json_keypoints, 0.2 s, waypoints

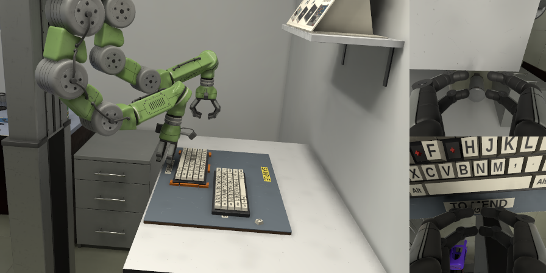R 288 96 24, -15 1 -99, -4 -100 0, 10, tips 18 -13 131, 18 13 131, -18 9 129, -18 -8 129. L 410 482 92, 0 5 -100, -100 0 0, 28, tips 18 22 130, 18 -22 131, -18 -22 131, -18 22 131. Base. Camera 459 -1273 575, -2 95 -31, 100 5 7
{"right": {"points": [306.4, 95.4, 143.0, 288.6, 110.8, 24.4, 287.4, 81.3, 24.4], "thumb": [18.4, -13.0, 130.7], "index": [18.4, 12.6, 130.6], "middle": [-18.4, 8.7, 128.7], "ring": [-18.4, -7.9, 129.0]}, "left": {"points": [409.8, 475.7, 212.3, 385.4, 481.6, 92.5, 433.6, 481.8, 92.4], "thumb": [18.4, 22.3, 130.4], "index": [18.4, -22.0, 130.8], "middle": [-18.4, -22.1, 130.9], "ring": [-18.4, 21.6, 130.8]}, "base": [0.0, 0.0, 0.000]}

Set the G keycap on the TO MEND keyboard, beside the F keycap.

{"right": {"points": [308.6, 95.8, 168.6, 290.8, 107.1, 50.1, 289.2, 87.1, 50.1], "thumb": [18.4, -10.4, 129.4], "index": [18.4, 8.5, 128.5], "middle": [-18.4, 9.1, 128.5], "ring": [-18.4, -7.8, 129.1]}, "left": {"points": [409.7, 475.6, 212.5, 385.2, 481.5, 92.7, 433.6, 481.7, 92.6], "thumb": [18.4, 22.3, 130.6], "index": [18.4, -22.3, 130.9], "middle": [-18.4, -22.0, 131.1], "ring": [-18.4, 21.8, 130.9]}, "base": [0.1, 0.1, 0.000]}
